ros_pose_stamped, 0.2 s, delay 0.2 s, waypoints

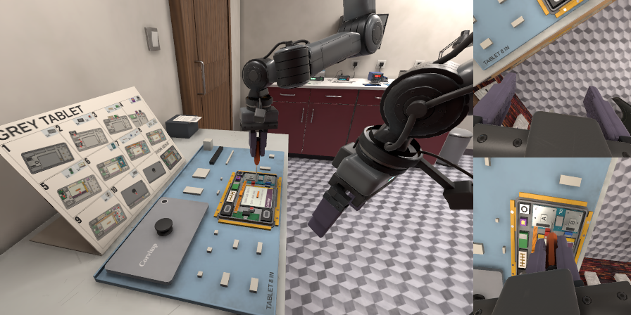R 242 -59 115, 0 0 -100, -98 -20 0, 16. L 110 214 138, 18 -21 -96, -77 -64 0, 94. Base. Camera 254 511 395, 7 -88 -47, -100 -8 -1
right_pose: {position: {x: 0.2424, y: -0.0589, z: 0.1147}, orientation: {x: 0.774, y: -0.634, z: 0.000, w: 0.001}}
right_gripper: {position: 0.0155}
left_pose: {position: {x: 0.1095, y: 0.2138, z: 0.1376}, orientation: {x: 0.896, y: -0.421, z: 0.127, w: 0.060}}
left_gripper: {position: 0.0935}
base: {forward: 0.0000, left: 0.0000, turn_left: 0.000}

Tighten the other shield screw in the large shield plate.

right_pose: {position: {x: 0.2427, y: -0.0580, z: 0.1145}, orientation: {x: 0.775, y: -0.632, z: 0.001, w: 0.001}}
right_gripper: {position: 0.0139}
left_pose: {position: {x: 0.1096, y: 0.2135, z: 0.1377}, orientation: {x: 0.896, y: -0.421, z: 0.127, w: 0.060}}
base: {forward: -0.0006, left: 0.0002, turn_left: -0.001}
